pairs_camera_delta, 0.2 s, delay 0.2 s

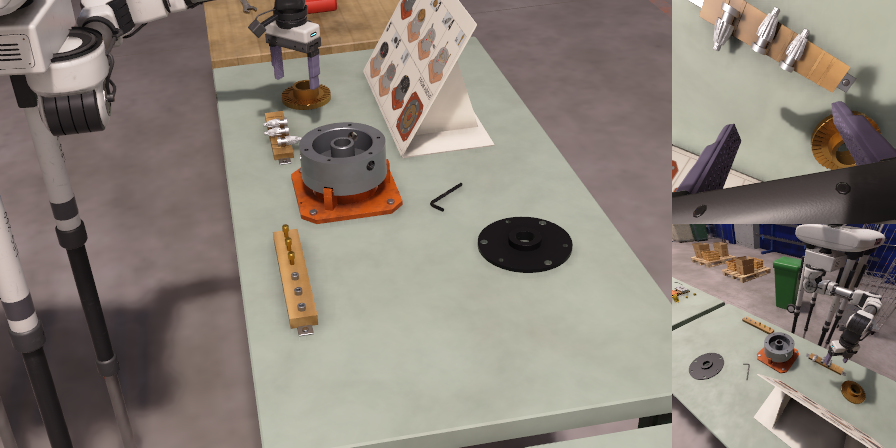R -82 -304 2044, 6 84 54, -78 -30 55, 86. Base. Camera 976, -6 -83 -55

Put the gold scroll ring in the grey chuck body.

position x=+6 y=-40 z=+91 rotation rx=-0.4 ry=-4.9 rz=-3.5 | base forward=+0 left=+0 turn_left=+0.0
